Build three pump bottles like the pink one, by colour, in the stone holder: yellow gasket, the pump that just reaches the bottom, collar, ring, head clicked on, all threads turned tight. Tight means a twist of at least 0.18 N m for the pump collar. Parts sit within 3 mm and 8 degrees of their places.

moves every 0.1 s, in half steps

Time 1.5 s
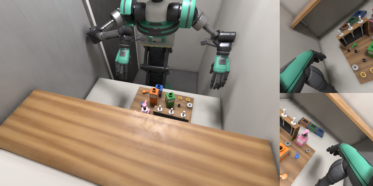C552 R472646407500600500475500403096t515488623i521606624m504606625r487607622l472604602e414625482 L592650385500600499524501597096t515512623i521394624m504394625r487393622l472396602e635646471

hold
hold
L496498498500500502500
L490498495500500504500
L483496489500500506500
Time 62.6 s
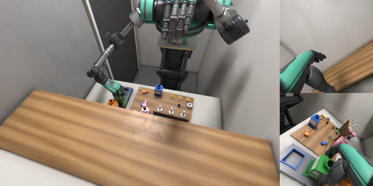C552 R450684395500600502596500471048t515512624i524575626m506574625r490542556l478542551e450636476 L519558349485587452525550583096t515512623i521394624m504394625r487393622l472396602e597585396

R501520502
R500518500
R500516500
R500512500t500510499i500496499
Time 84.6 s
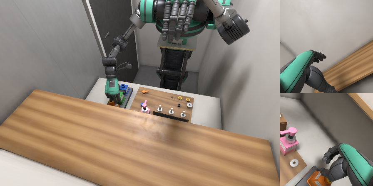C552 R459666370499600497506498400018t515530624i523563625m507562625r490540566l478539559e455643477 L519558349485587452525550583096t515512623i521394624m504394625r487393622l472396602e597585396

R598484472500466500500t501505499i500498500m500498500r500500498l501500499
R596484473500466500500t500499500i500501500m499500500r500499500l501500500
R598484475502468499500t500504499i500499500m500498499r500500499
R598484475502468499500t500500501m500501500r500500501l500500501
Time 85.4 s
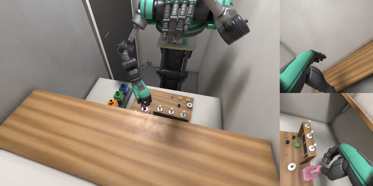C552 R499660359500600499551499414013t515534624i524562626m506561625r490540565l479539559e467641457 L519558349486587452525550583096t515512623i521394624m504394625r487393622l472396602e597585396

R589486476500470500500i500501500m500502501
R581490479500472500500
R564498484500478500500
R545504488500484500500
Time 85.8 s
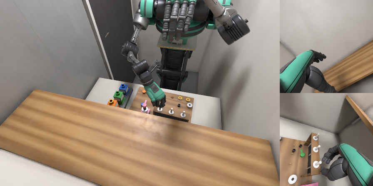C552 R515659355499600500566500425016t515532624i524562625m506562626r490540566l478539560e475638448 L519558349485587452525550583096t515512623i521394624m504394625r487393622l472396602e597585396

R524506495
hold
hold
R500498500
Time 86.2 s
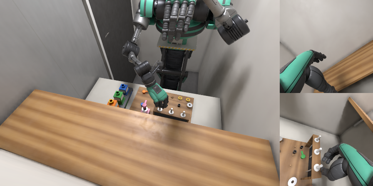C552 R516659355499600500567500426016t515532624i524562625m506562626r490540566l478539560e477637447 L519558349485587452525550583096t515512623i521394624m504394625r487393622l472396602e597585396

R500500500
R500512500
R497524500
R497534500
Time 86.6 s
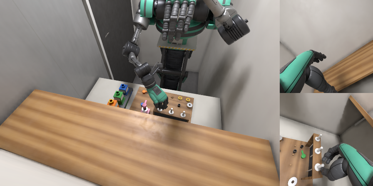C552 R516662354499600500567500426016t515532624i524562625m506562626r490540566l478539560e477638447 L519558349485587452525550583096t515512623i521394624m504394625r487393622l472396602e597585396

R500534500
R501534502
R501530502
R500524500
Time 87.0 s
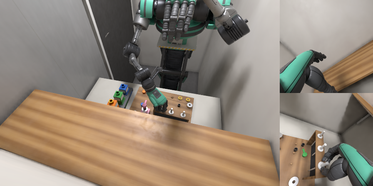C552 R516669354500600500567500426016t515532624i524562625m506562626r490540566l478539560e477640449 L519558349485587452525550583096t515512623i521394624m504394625r487393622l472396602e597585396

R500518500
R500510500
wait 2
Rt500502500i500498500m500497500
Rt500505500i500495500m500495500
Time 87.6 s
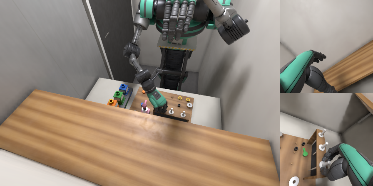C552 R516671354500600500567500426015t515532624i524562625m506562625r490540566l478539560e478641449 L519558349485587452525550583096t515512623i521394624m504394625r487393622l472396602e597585396

Rm500495500
Rt500504500i500495500m500495500
Rt500504500i500495500m500495500
Rt500499500i500500499m500495500
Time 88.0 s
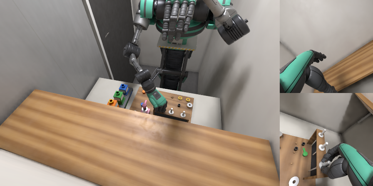C552 R516671354500600500567500426005t515536625i524558626m506555626r490540566l478539560e478641449 L519558349485587452525550583096t515512623i521394624m504394625r487393622l472396602e597585396

Rt500502499i499498499m500499499
Rt500505498i499498499m500499498r500500498l501500498
R500498500m500500499r500500497l501500497
R500488500t500504499
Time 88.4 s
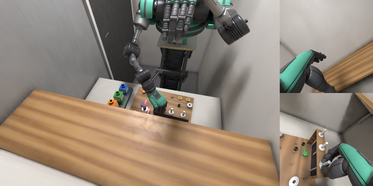C552 R516671354499600500567500426003t515537624i524556625m506554625r490540565l479539558e478641449 L519558349485587452525550583096t515512623i521394624m504394625r487393622l472396602e597585396

R500476500r500500497l500500498
R500458500i500497499l500501498
R501446502r500501498
R501432502500498500500
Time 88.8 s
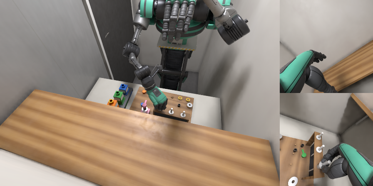C552 R516664354499600500567500426003t515537624i524556625m506554625r490540562l479540556e477639448 L519558349485587452525550583096t515512623i521394624m504394625r487393622l472396602e597585396

R500426500
R500422500
R500424500
R501424502
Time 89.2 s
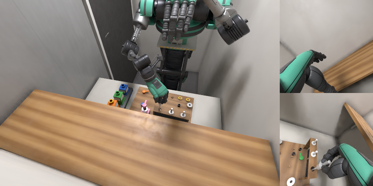C552 R516648354500600500568500426003t515537624i524556625m506554625r490541561l479540555e476633444 L519558349485587452525550583096t515512623i521394624m504394625r487393622l472396602e597585396

R501426502
R500436500
R500450500
R500472500
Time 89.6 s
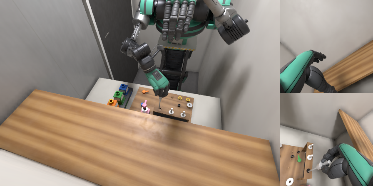C552 R516635354500600500568500426003t515537624i524556625m506554625r490541561l479540555e476627440 L519558349485587452525550583096t515512623i521394624m504394625r487393622l472396602e597585396

hold
Rt502503499i499497499r500500499l500500499
hold
R500496500
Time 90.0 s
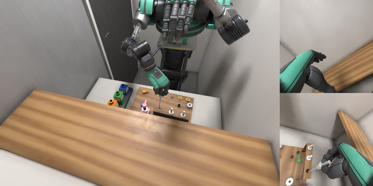C552 R516634354500600500568500426003t515537624i524556625m506554625r490541561l478540555e476626440 L519558349485587452525550583096t515512623i521394624m504394625r487393622l472396602e597585396

R491478504500504500500
R476460507500510500500
R447456515500518500500
R420460522500526500500
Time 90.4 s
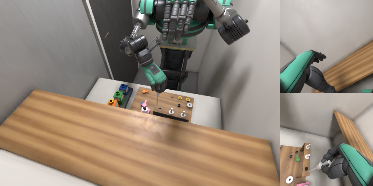C552 R513629355500600500564500423003t516537624i524556625m506554625r490541561l478540555e474624440 L519558349485587452525550583096t515512623i521394624m504394625r487393622l472396602e597585396

R404466527499530498500
R402470528499532498500
R400480529502534499500i499496499r500501499
R400488529500536500500t501504499
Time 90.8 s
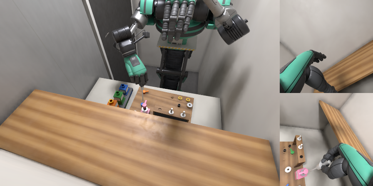C552 R491621361501600499543499410003t516537624i524556625m506554625r490541560l478540555e464625447 L519558349485587452525550583096t515512623i521394624m504394625r487393622l472396602e597586396

R399498527500536500500l500500499
R399500527500534500500
R398502528500534500500r500500499
R400506529500534500500
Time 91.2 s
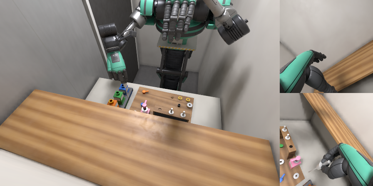C552 R473621366501600498522498403003t515537624i524555625m506554625r490542560l478540554e456626456 L519558349485587452525550583096t515512623i521394624m504394625r487393622l472396602e597586396

R402518528500534500500
R404528527500534500500
R410534525498530501500
R423534523498526501500
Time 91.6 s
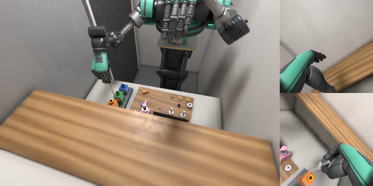C552 R450626373501600497496497400003t515537624i524555625m506554625r490542559l478540554e450628466 L519558349485587452525550583096t515512623i521394624m504394625r487393622l472396602e597586396

R449538514498518501500
R473538507500510500500
R491526504
R498508501
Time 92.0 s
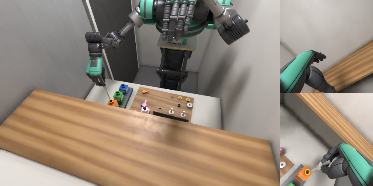C552 R442634375501600497487497401003t515537624i524555625m506554625r490542559l478540554e449631471 L519558349485587452525550583096t515512623i521394624m504394625r487393622l472396602e597586396

hold
hold
R500506500499500498500
R502514499499500496500
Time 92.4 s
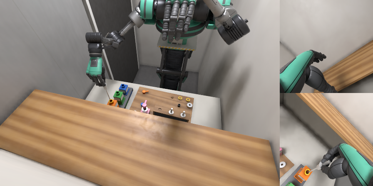C552 R442634375501600497487497401003t515537624i524555625m506554625r490542559l478540554e449631471 L519558349485587452525550583096t515512623i521394624m504394625r487393622l472396602e597585396

R503522500
R501524502
R500532500
R500542500
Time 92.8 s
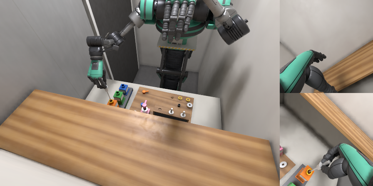C552 R443639375503600497487497401003t515537624i524555625m506554625r490542559l478540554e450634473 L519558349485587452525550583096t515512623i521394624m504394625r487393622l472396602e597585396

R500548500
R500546500
R500546500
R501546502
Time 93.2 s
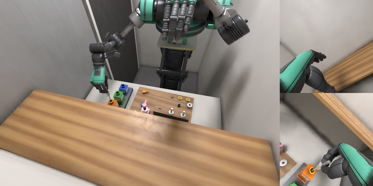C552 R443649374503600497487497401003t515537624i524555625m506554625r490542559l478540554e451637476 L519558349485587452525550583096t515512623i521394624m504394625r487393622l472396602e597585396

R501546502
R500544500t500504499
R500538500
R500534500
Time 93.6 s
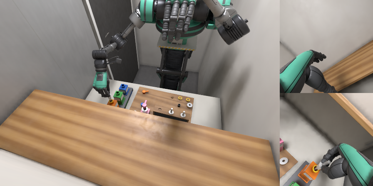C552 R443658374503600497487497401002t515537624i524555625m506554625r490542559l478540554e452640479 L519558349485587452525550583096t515512623i521394624m504394625r487393622l472396602e597585396

R500528500
R500526500
R500526500
R500526500
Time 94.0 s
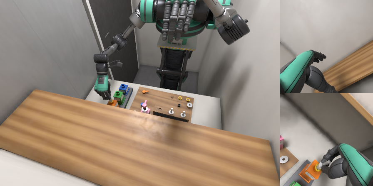C552 R443664374503600497487497401002t515537624i524555625m506554625r490542559l478540554e453642480 L519558349485587452525550583096t515512623i521394624m504394625r487393622l472396602e597585396

R501526502
R501526502
R500526500
R500526500
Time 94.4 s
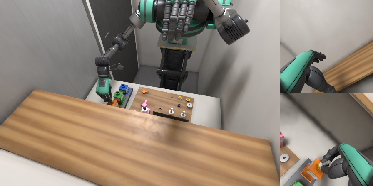C552 R443669375503600497487497401002t515537624i524555625m506554625r490542559l478540554e454643481 L519558349485587452525550583096t515512623i521394624m504394625r487393622l472396602e597585396

R500526500
R500526503
R500528503t501505499i499498499m500498499
hold
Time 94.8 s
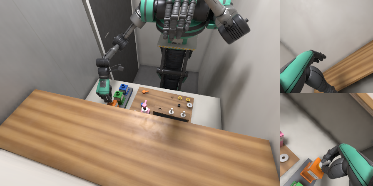C552 R443671375502600495487496401001t515538624i524555625m506553624r490542559l478540554e455644481 L520558350485586452525550583096t515512623i521394624m504394625r487393622l472396602e597585396

hold
hold
hold
hold
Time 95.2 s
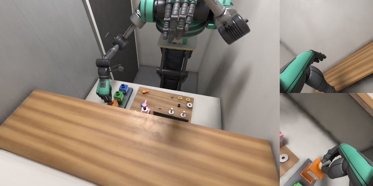C552 R443671374502600495487495401002t514537624i523555625m506553624r490542559l478540554e455644481 L520558349485587452525550583096t515512623i521394624m504394625r487393622l472396602e597586396

hold
hold
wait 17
R500514503
R500504503t501504499i500499500
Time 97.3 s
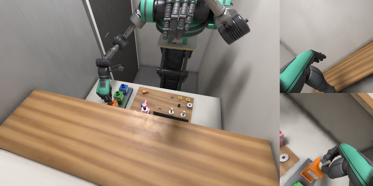C552 R443671375502600496487496401002t514537624i523555625m506553624r490542559l478540554e454644481 L520558349485587452525550583096t515512623i521394624m504394625r487393622l472396602e597586396

R500502500t500501500i500499500m500499500
Rt500499500i500500499m500501500
Rt500498500i500501500
Rt500498500i500502500m500503500
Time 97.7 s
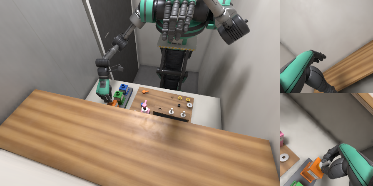C552 R442671374502600496487497401003t514536624i523556624m506553624r490542559l478540554e454644481 L519558349485587452525550583096t515512623i521394624m504394625r487393622l472396602e597585396

Rt500497500i500503500m500503500
Rt500494500i500506500m500508500r500500501l500500501
Rt500494500i500508501m500509501r500498503l501499502
Rt501494500i500508501m500506501l501498503
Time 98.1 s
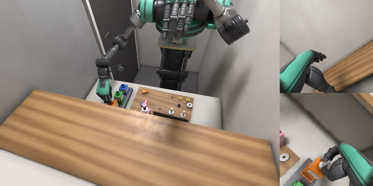C552 R443671375502600497487497401014t514532624i523561625m506560624r490541560l478540554e454644481 L519558349485587452525550583096t515512623i521394624m504394625r487393622l472396602e597585396

Rt501496501i500503501m500503502r500498503
R500496500t501500500i500499500m500503502r500500502l500500502
R500478500m500503502r500500502l500500502
R502454499t500499500i500502500m500507501r500500502
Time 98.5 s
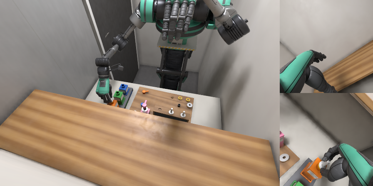C552 R443670375502600497487497401019t515529624i523563625m506563626r490540563l479539557e454644481 L519558349485587452525550583096t515512623i521394624m504394625r487393622l472396602e597585396

R511432502t500492500i500509500m500510500l500500502
R528430505500498500500t500488500i500513500m500512499r500500502
R551472506501494502500
R567526501503490500500m500504500r500501501
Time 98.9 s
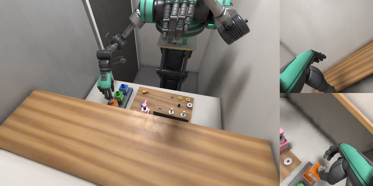C552 R450660375502600497490497401042t515518624i523576625m506576625r491539566l478538559e453641479 L519558349485587452525550583096t515512623i521394624m504394625r487393622l472396602e597585396

R570568495503490500500
R561582489501490502500
R556586485501492502500
R556586485501492502500
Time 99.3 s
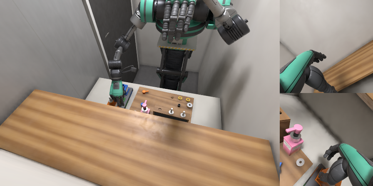C552 R462676373501600499496499400044t515517624i523576625m506576625r491540566l478539559e458647480 L519558349485587452525550583096t515512623i521394624m504394625r487393622l472396602e597585396

R555584488501492502500
R554586489501490502500
R551580489501492502500
R544574489501494502500
